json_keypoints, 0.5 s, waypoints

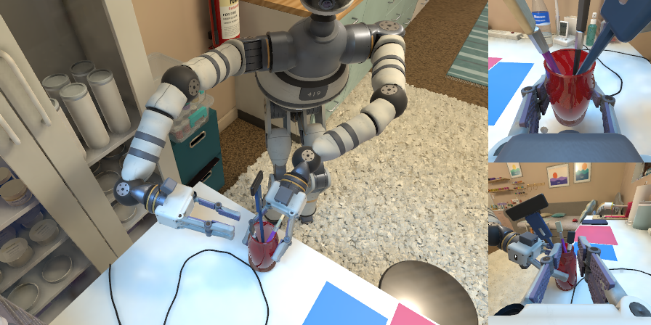R 569 -335 161, 45 89 -9, 89 -46 -5, 28. L 587 -266 73, 71 -60 -37, -64 -76 0, 65. Camera 929 -340 734, -67 8 -74, 15 99 -3
{"right": {"points": [514.4, -441.3, 171.7, 547.8, -324.0, 162.8, 590.1, -345.9, 160.2]}, "left": {"points": [501.8, -194.3, 117.9, 559.4, -298.6, 73.1, 614.4, -233.4, 73.1]}}

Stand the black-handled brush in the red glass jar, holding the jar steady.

{"right": {"points": [500.6, -463.0, 171.5, 516.4, -336.5, 163.6, 594.1, -376.9, 158.8]}, "left": {"points": [501.7, -194.4, 117.9, 548.2, -311.9, 73.1, 625.3, -220.5, 73.0]}}
